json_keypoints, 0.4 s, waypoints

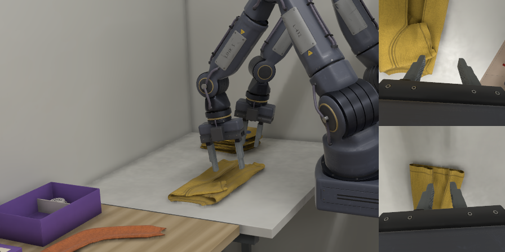R 437 -85 867, 19 1 -98, -96 -20 -19, 30. L 399 144 863, -16 0 -99, -98 -15 16, 62. Base. Camera -308 1589 1362, 48 -85 -23, -87 -48 -5
{"right": {"points": [413.3, -86.1, 984.7, 460.8, -80.1, 871.8, 412.4, -90.0, 862.1]}, "left": {"points": [418.3, 144.7, 981.4, 359.1, 137.9, 869.4, 439.5, 150.7, 856.4]}, "base": [0.0, 0.0, 0.000]}

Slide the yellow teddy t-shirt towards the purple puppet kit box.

{"right": {"points": [392.2, -85.0, 981.4, 441.8, -70.4, 869.8, 397.3, -97.8, 859.2]}, "left": {"points": [474.6, 117.0, 992.4, 417.8, 99.9, 881.3, 485.7, 132.4, 867.9]}}
